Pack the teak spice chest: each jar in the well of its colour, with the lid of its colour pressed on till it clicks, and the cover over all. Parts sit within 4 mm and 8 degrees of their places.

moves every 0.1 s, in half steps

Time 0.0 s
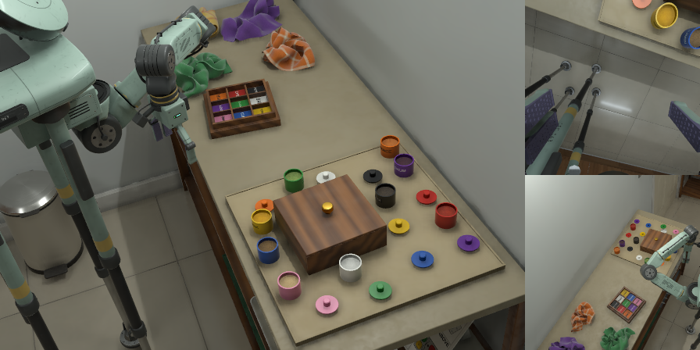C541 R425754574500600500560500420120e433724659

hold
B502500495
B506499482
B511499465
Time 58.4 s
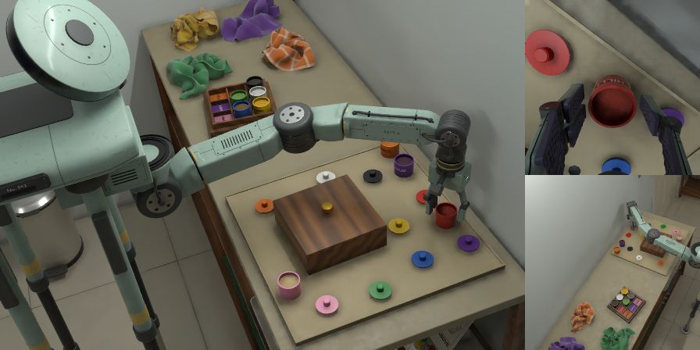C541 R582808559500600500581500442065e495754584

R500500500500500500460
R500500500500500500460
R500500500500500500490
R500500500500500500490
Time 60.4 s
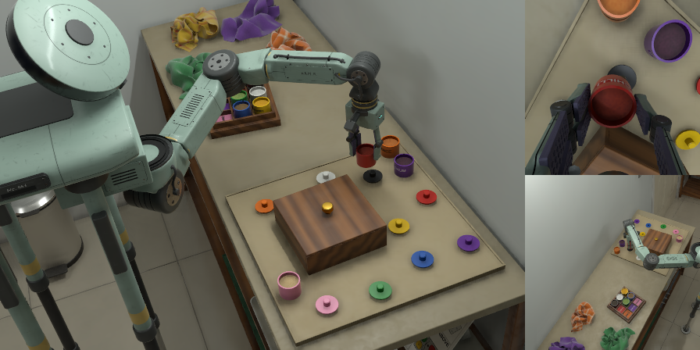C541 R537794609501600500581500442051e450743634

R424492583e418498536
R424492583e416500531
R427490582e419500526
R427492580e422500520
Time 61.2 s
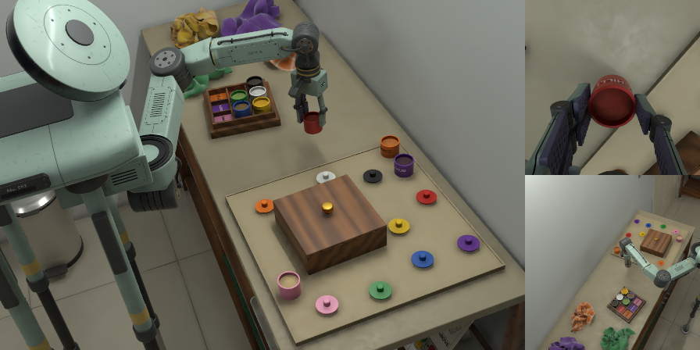C541 R506791643500600500581500442051e415744644

R427492582e437506502
R427492582e439502499
R429494580e444500495
R426492584e446500494
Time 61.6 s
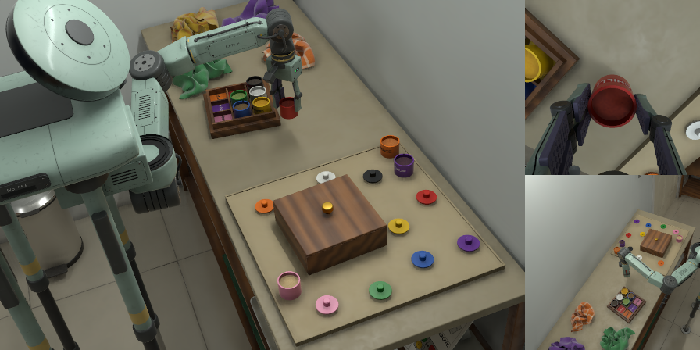C541 R490789661500600500581500442051e401745644

R427492582
R427492582
R427494580e466504495
R429496580e471500493
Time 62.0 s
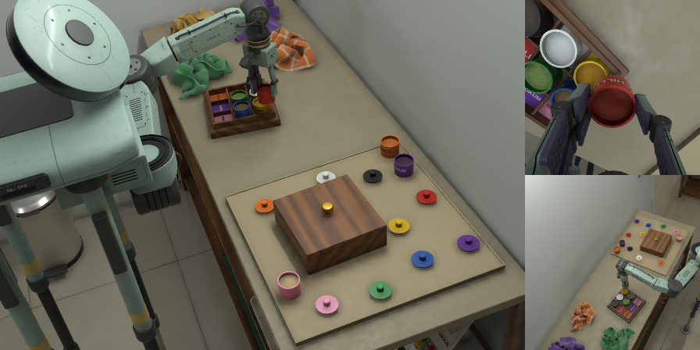C541 R472788681500600500581500442051e392746643

R431500576e475502494
R449510557e482508497
R473522528e490512500
R490522511
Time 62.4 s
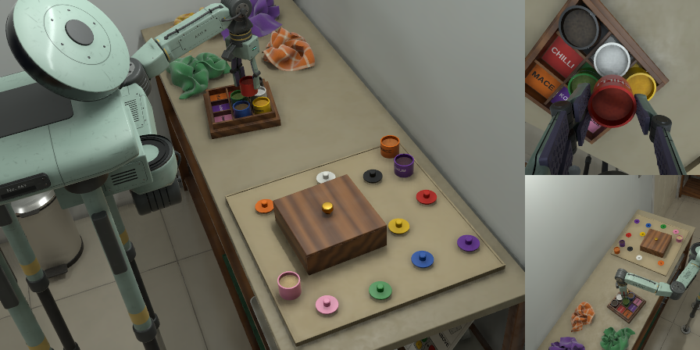C541 R460790693500600500581500442051e388748643

R500510502
hold
hold
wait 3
R500500498
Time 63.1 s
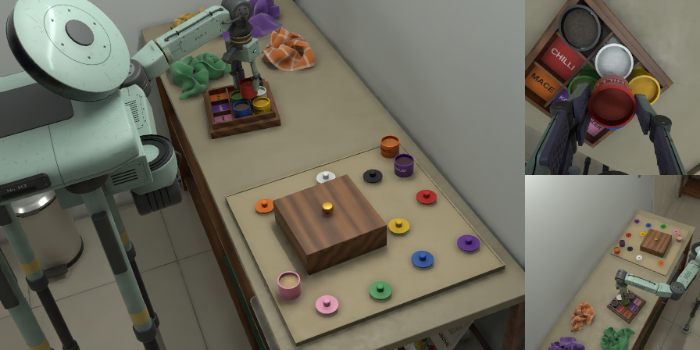C541 R460791693500600500581500442051e388748643

hold
hold
hold
B499503500
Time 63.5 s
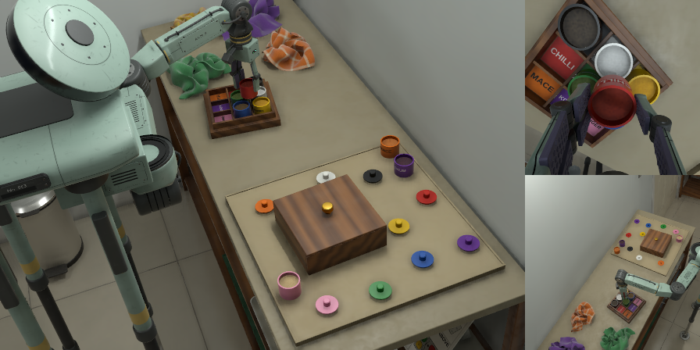C541 R460791693500600500581500442051e388749643

B498510500
B496519500
B495527500
B494531500
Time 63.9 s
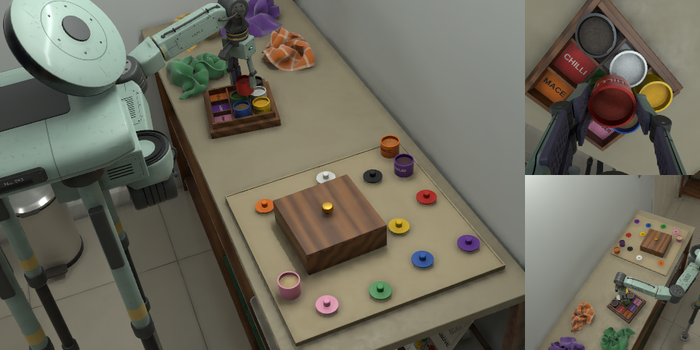C541 R457791700500600500581500442051e384748649

B493532500
B493530500
B495525501
B497516501
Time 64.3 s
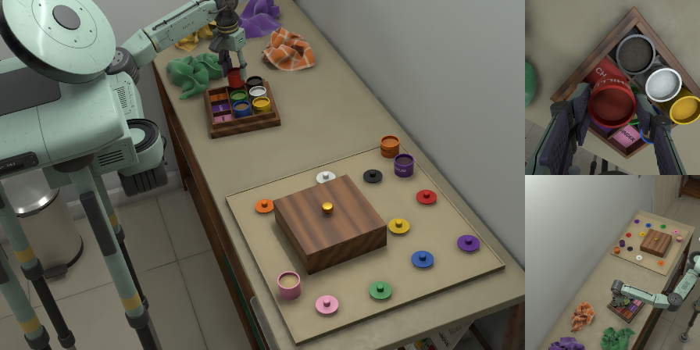C541 R450791712500600500582500442051e377749661

B499506500
hold
hold
hold
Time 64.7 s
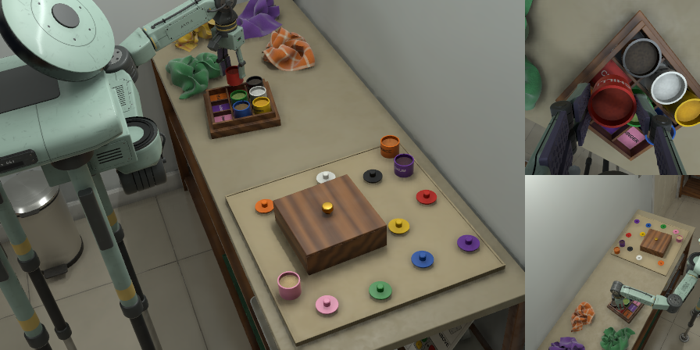C541 R449791712500600500581500442051e377749662

hold
hold
hold
R500518502
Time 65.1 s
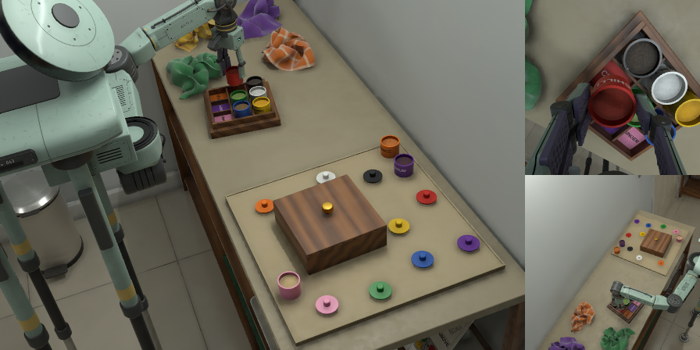C541 R449792713500600500581500442051e377749662

R499536504
R497552504
R498556500
R500542500
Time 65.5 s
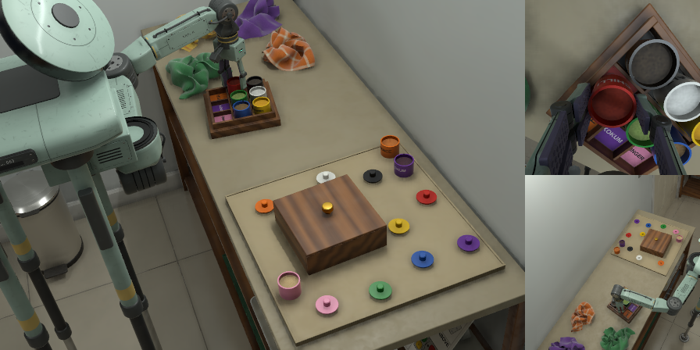C541 R449803713500600500582500442051e375754663

R500522500e496504499
R500508500
hold
hold
R500500500500500500512
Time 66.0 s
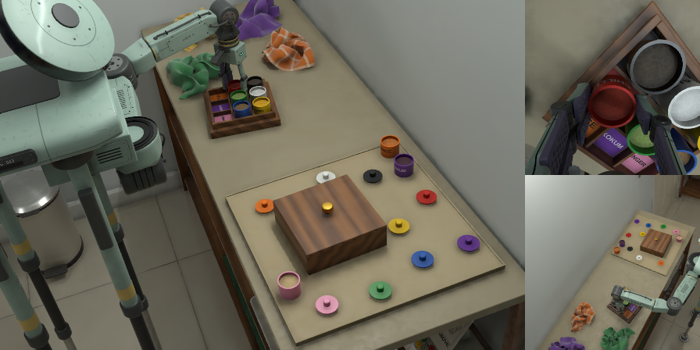C541 R449805713500600500582500442051e375755663

hold
hold
hold
hold
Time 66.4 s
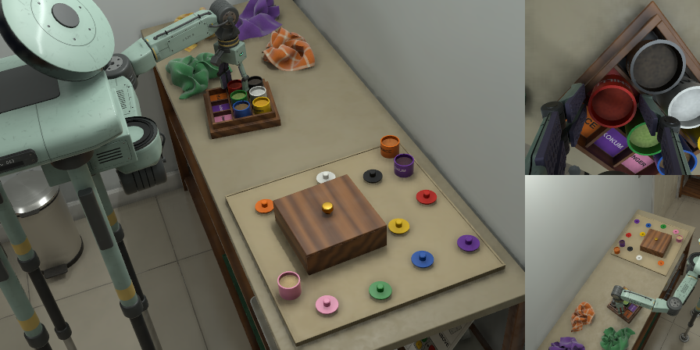C541 R449805713500600500582500442063e375755663

hold
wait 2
R500480500500500500506
R501460494
R507442471
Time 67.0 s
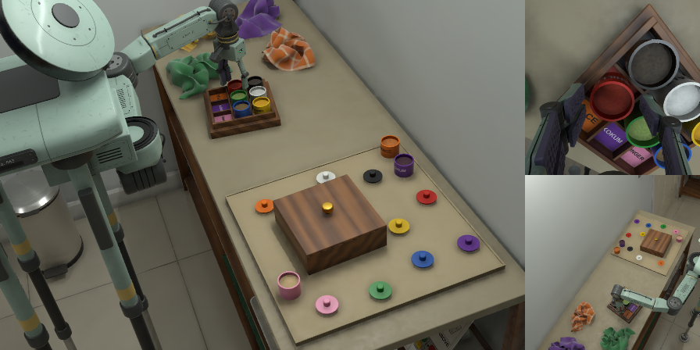C541 R449800713500600500582500442067e375753663

R511434441e489464490
R515448415e480468487
R516470397e478478488
R519490392e479488491
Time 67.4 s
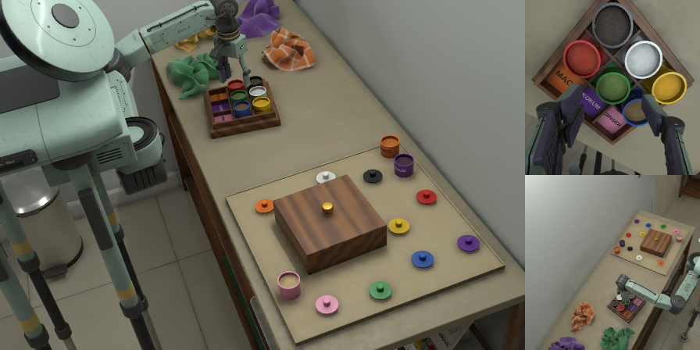C541 R452790695500600501581501442069e371747660

R519498392e487494494
R520500388e491494495
R519502392e497490495
R520502388e504488499
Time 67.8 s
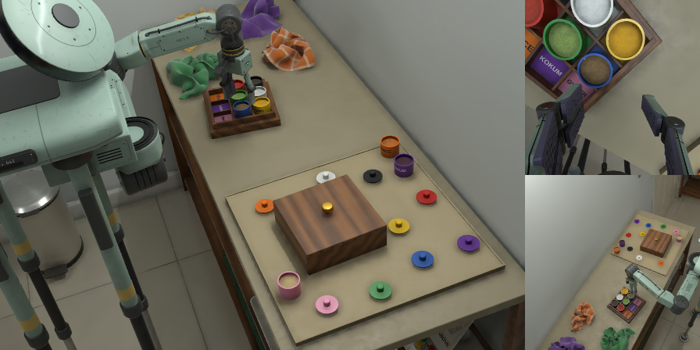C541 R456789672500600501582501442069e368745659

R520500388e510490502
R520502386e518488503
R520502388e526482502
R521502390e534478503
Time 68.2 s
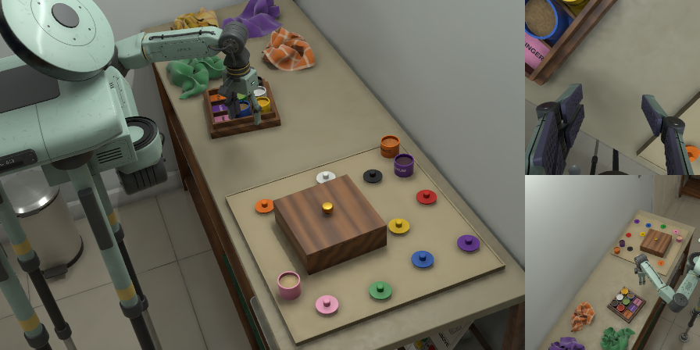C541 R460789647500600501582501442069e372741659

R522500388e542476505
R522500386e550474504
R519502390e556474503
R520502386e573490509
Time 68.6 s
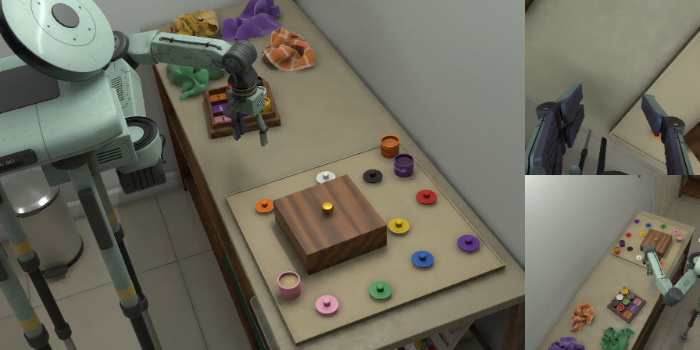C541 R465790623500600501582501442069e383735659

R522500388e587502512
R521502390e592494504
R521502390e607502501
R519500390e614502494
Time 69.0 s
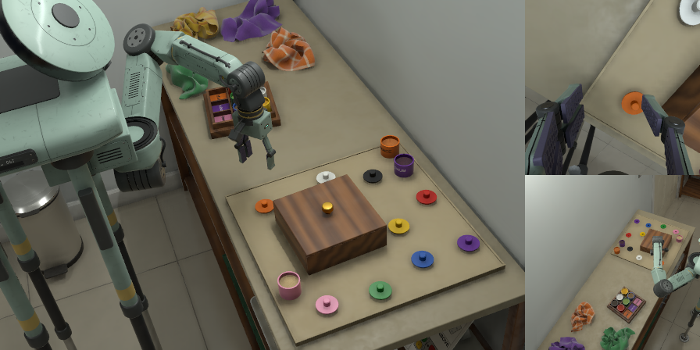C541 R469790599500600501582501442069e404734660

R520500388e624506483
R519500390e630514474
R521502390e629512462
R522502388e630510447
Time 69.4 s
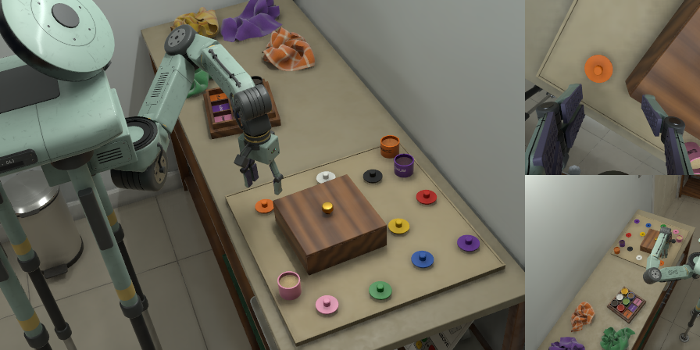C541 R473790578500600501582501442069e432735654

R520500388e623508436
R521500390
R521500390e600498416
R519500390e597510410
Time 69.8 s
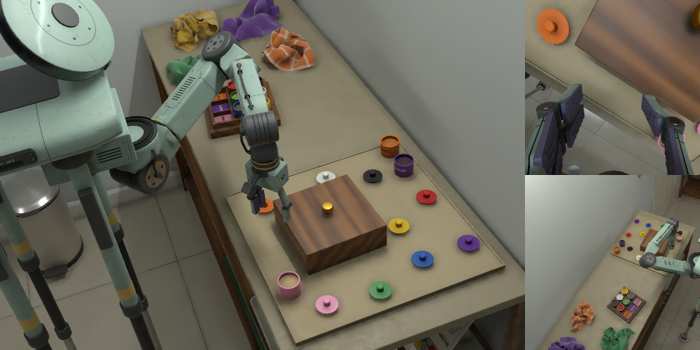C541 R478790550499600501582501442069e457734637

R521502392
R521504390
R520510388
R520520400
